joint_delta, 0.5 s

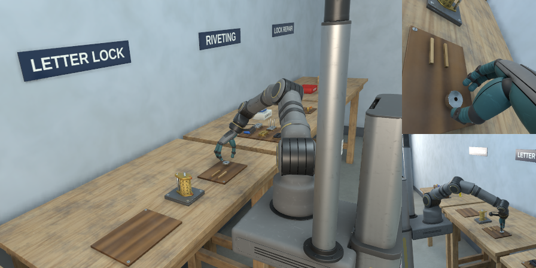R joints 67 55 33 71 12 64 -102, 458 -285 49, 0 1 -100, 65 76 0, 40, tips 13 13 104, 20 66 105, 5 66 105. Torso joints 567. Base. Camera -214 835 595, 55 -77 -32, -83 -56 -7

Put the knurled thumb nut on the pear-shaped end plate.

R494528495500496474488501t500500500i500500500m500500500 B500500500
